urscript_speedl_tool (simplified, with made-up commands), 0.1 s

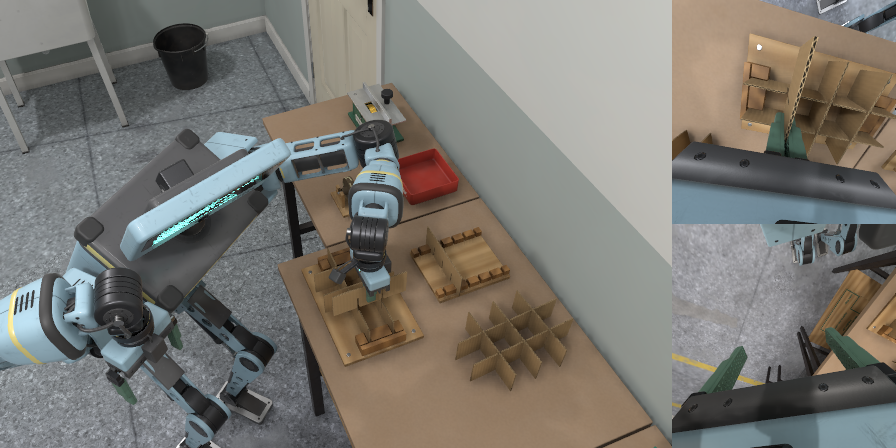R -359 990 573, 0 100 0, 51 0 86, 110. L 23 1202 873, 0 100 0, -37 0 93, 2. Base. Camera 1323, -3 74 67, 100 4 0

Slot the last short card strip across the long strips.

right: speedl(in_tool([0.000, 0.000, 0.000, 0.00, 0.00, 0.00]), a=5)
right: rq_move(0)
left: speedl(in_tool([-0.002, 0.008, 0.068, 0.00, 0.00, 0.00]), a=5)
left: rq_move(254)
set_base([0.000, 0.000, 0.00])
